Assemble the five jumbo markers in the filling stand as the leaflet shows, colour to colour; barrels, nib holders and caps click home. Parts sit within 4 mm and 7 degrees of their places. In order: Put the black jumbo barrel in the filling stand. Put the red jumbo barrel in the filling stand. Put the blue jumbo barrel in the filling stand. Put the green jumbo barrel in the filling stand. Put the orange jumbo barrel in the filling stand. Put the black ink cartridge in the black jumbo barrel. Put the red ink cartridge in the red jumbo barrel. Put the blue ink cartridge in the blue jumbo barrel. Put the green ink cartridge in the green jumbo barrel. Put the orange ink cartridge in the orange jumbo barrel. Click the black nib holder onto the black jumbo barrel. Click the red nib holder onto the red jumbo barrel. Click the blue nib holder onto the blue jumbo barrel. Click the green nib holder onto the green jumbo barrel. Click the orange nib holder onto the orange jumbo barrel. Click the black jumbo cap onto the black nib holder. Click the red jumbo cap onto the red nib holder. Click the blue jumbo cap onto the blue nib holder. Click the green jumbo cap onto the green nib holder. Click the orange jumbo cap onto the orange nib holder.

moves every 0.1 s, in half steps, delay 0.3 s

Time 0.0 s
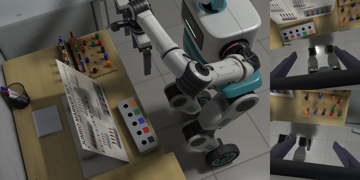C557 R469804535500600500470500595128e501716599 L490779463500600500470500595128e529723400

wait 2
R494500501499500503500
R485500502497498507500
R476502503496498509500
R467502504496496512500
R457500506494496518500e511504514
R449498508492494521500e515504517
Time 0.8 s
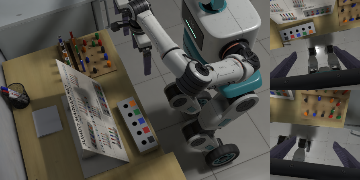C557 R466804535497600499469500595128e502716600 L490779463500600500470500595128e529723400

R441494508491492524500
R435492509492492529500
R431488510491488531500e516516526
R428484509490486534500e518516526
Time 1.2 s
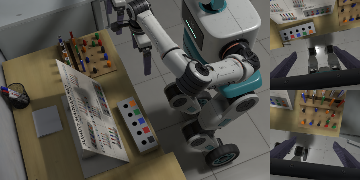C557 R456803536483598493465501594128e504717603 L490779463500600500470500595128e529723400

R425480508493484537500e520518528
R426474506494480539500e519524531
R429468504493478542500e520528532
R434462500495476545500e521530534
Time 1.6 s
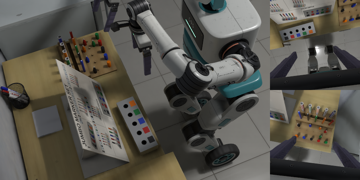C557 R438800539458589483455496589128e508722611 L490779463500600500470500595128e529723400

R443458495496472547500e520534532
R452452490500468549500e520540532
R460444485502464553500e522542531
R469438477507460557500e520542528
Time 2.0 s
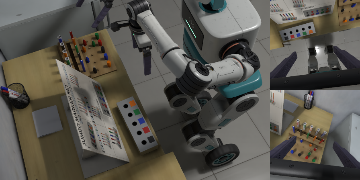C557 R424792539436570469442482579128e512729618 L490779463500600500470500595128e529722400

R482432471512456561500e517548527
R496426467518454567500e518548526
R508420467526452576500e515548521
R521416466535452587500e513548518
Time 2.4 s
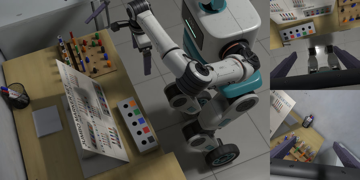C557 R417780535425545452434455561128e516736623 L490779463500600500470500595128e529723400

R531416467544454595500
R540426470552456600500
R548442475555458605500
R556462477557462608500
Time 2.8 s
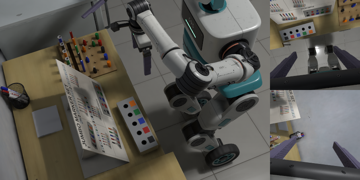C557 R421760526431510428468407517128e520747628 L490779463500600500470500595128e529723400

R559486478559464607500
R558508480560464604500
R554530485560464602500
R547548492562462600500e486524499
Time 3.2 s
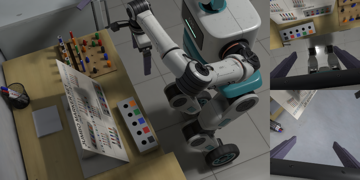C557 R433751521454499411548416475128e521756630 L490779463500600500470500595128e529723400

R539562499561462596500e482526497
R528576511563462591500e481522495
R518584522562460586500e480518494
R506584532563458579500e479516492
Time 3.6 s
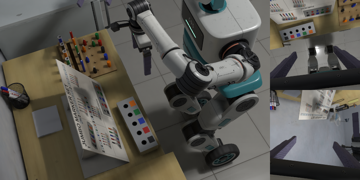C557 R443759519473514405593480471128e520759630 L490779463500600500470500595128e529723400

R496584543563458572500e476516491
R486580553563458567500e478506490 Le500498500
R478572563561460561500e479502492
R471566574566458558500e478496490 Le501500502
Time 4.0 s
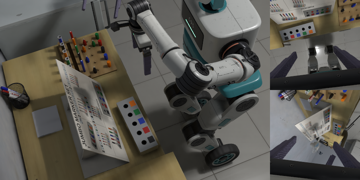C557 R446780526484550415584552515128e514764628 L490779463500600500470500595128e529722400

R466552578562462547500e477496489
R463540581560464540500e478494490 Le501500502
R466530582556468534500e482494490
R467516579552472527500e485492491
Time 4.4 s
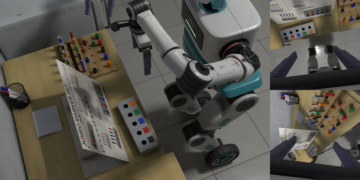C557 R440794541480577439547562563128e510764626 L490779463500600500470500595128e529722400

R469508575549476522500e485488491 Le500496500
R473502571544478518500e487490490
R477496566539482514500e490492492
R480492559535486511500e491490494
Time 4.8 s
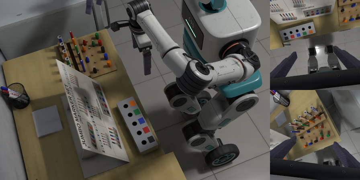C557 R433798559473591468517537591128e506762624 L490779463500600500470500595128e529722400

R484488550530488507500e491488494
R487488541525490506500
R491490531519494505500
R496494524514496503500
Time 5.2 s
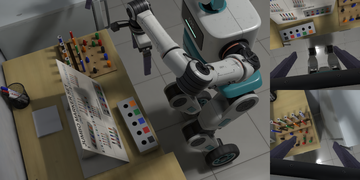C557 R428797572468594490503512599128e505760623 L490779463500600500470500595128e530722400

R497496514508498502500
R497498507504500500500
hold
hold
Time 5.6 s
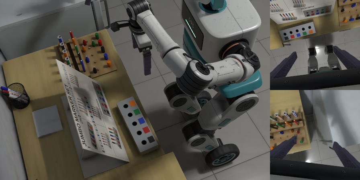C557 R427795578466594499499500600128e504759623 L490779463500600500470500595128e530722400

hold
B500500502
B502500512
B506500528
R500500496 B509500543
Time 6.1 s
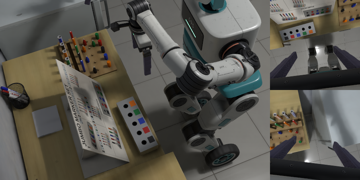C557 R427795578466594500499500600128e503759622 L490779463500600500470500595128e530722400

B511501555
R499500498 L501500497 B512501562
R499500498 B513501564
B512500561
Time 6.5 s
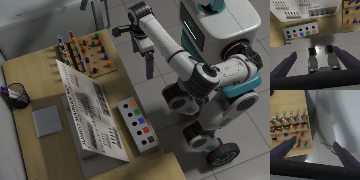C557 R419795565466594497491500600128e492759616 L491779456500600500463500593128e536722396

R500500500 B510500553
B508500540
B505501524
R500500504 L499500503
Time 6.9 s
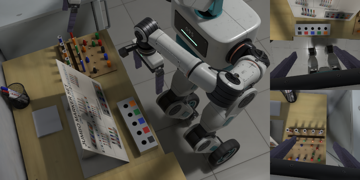C557 R404795528468594490470500595128e462759591 L497779436500600500444500583128e556722387

hold
hold
R500500500
hold
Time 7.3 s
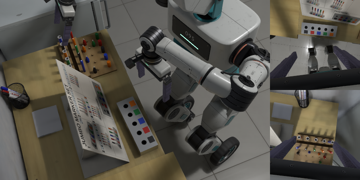C557 R401795516468594488464499593128e457759585 L500779431500600500439500579128e560722386

hold
R495510508500500500460 L513500494500498500500
R490524513500500500460 L528500485500496500500
R480546524500500500460 L550500471500492500500
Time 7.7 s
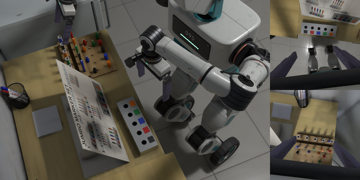C557 R401795517468594488465500594128e458759586 L500779431500600500439500579128e559722386

R473564536 L572500460500490500500
R471570541500500500460 L587500454500488500500e590512463
R474568537498500501460 L593498450500486500500e599516467
R481552526498502501460 L595498448501486497500e602524470
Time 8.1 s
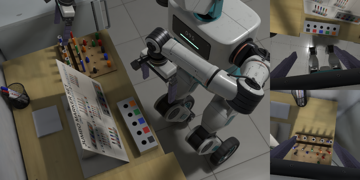C557 R399801520468594488465500594122e459761588 L506779428500600500436500577128e565723382

R490532513501500502473 L597500447501486497500e600532476
R496514505 L596502446499486498500e603538484
R501504502500500500500 L597500447499486498500
L597498447501486497500
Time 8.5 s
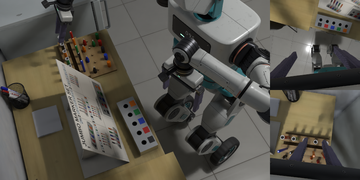C557 R393815528468594488465501594042e463763592 L526779417499600500429499570128e587727374

L593500450501486497500
L572500460499490498500
L550500471498494497500
L541498475498494497500e538516512
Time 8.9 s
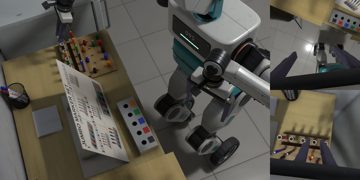C557 R393817529468594488465500594034e464763593 L550779403499600501421499561128e616741372

L540498478499494498500e545508519
L535500481500494500500e544504522
L527500486e535502518
L514500492e519498512
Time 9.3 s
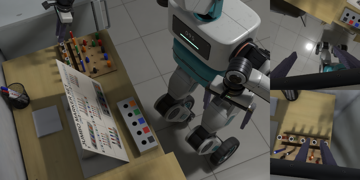C557 R393817529468594488465500594034e464763593 L562779397499600500417500556128e626746375

hold
L500500500
hold
R500502500
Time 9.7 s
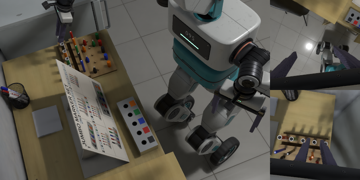C557 R393817529468594488465500594034e464763593 L566779394499600500416499554128e631747378

R500510500
R498522501
R498538501
R500550500
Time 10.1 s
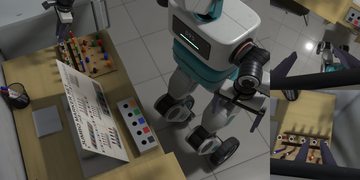C557 R393818529468594488465500594034e464764593 L566779394500600500416500554128e631747378

R500552500
R500550500
R500538500
R500524500
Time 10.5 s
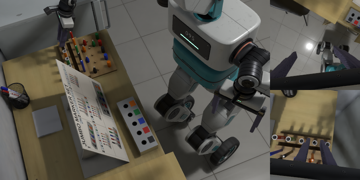C557 R392826529468594488465500594034e464764593 L566779394500600500416500554128e631747378

R500510500
hold
hold
R500500500500500500466
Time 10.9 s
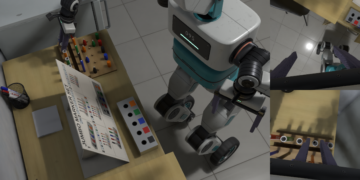C557 R392834529468594488465500594034e464765593 L566779394500600500416500554128e631747378

hold
hold
hold
hold
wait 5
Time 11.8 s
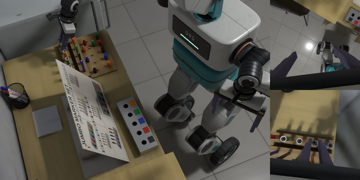C557 R392834529468594488465500594017e464765593 L566779394500600500416500554128e631747378

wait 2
R500486500
R500470500
R500444500
R502422496
R510408487
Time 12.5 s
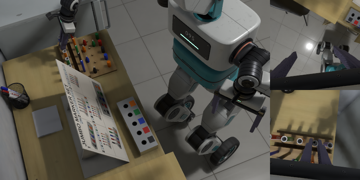C557 R392831529468594488465500594017e464765593 L566779394500600500416500554128e631747378

R519406477
R536418459
R549438442
R559460428e475484466
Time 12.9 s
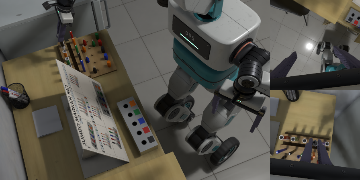C557 R394814527468594488465500594017e463764592 L566779394500600500416500554128e631747378

R564480421e474480465
R567490419500498500500e471486461
R569496418
R566498417
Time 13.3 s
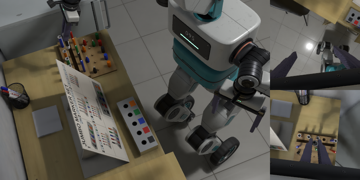C557 R407801511467594488465500594017e457760585 L566779394500600500416500554128e631746378

R565500415
R565504415499498498500
R566506417
R565510418e475484421
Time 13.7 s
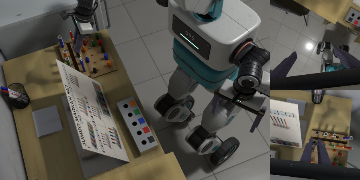C557 R420800495467594488464499593017e451758576 L566779394500600500416500554128e631746378

R564514416499498498500e480482414
R562514415
R564516416500498500500
R564518416
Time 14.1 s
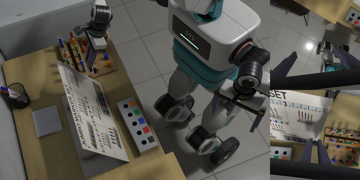C557 R437802473468594488463499593017e443754553 L566779394500600500416500554128e631746378

R564518416497498499500
R562518417497498499500
R562518417
R564518416
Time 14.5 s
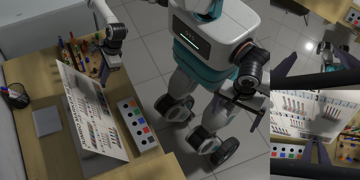C557 R449806457468594488463499593017e441753536 L566779394500600500416500554128e631746378

R562518415
R562518415497496499500
R564518416
R562518417
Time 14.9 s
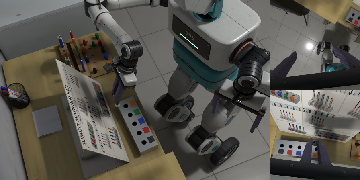C557 R465810435468594488462499593017e447753508 L566779394500600500416500554128e631746378

R562516417
R558516422498498501500
R550518432
R534516453
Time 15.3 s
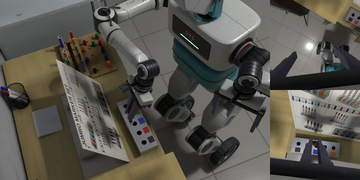C557 R477814419469594487461499592017e456754493 L566779394500600500416500554128e631746378

R519512474
R507506489
R501502497
hold
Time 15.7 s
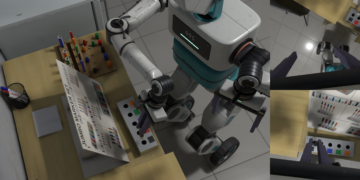C557 R487818406468594487460500592017e469756479 L566779394500600500416500554128e631746378

R500500500
R500502500
R503512501
R506522501
R504526500
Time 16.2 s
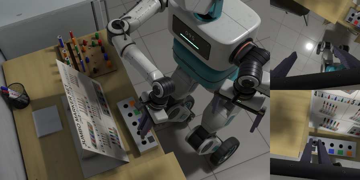C557 R487818405469594486460500592017e469756478 L566779394500600500416500554128e631746378

R502528499
R500524500
R501520502
R500520500
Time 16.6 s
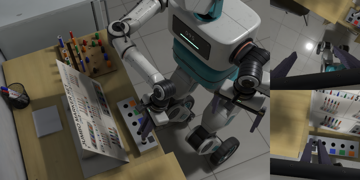C557 R488823405469594486460500592017e469758478 L566779394500600500416500554128e631747378

R500522500
R500522500
R500522500
R500528500
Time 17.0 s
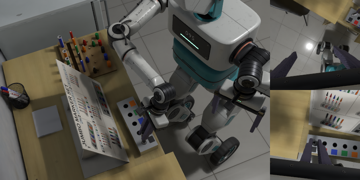C557 R488829405469594486460500592017e469762478 L566779394500600500416500554128e631747378

R500530500
R498534501
R497536502
R497526502
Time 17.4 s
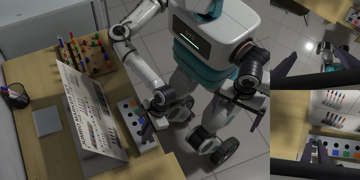C557 R488831405468594486460500592017e469763478 L567779395499600500416500554128e631746378

hold
hold
R498514501
R500506500
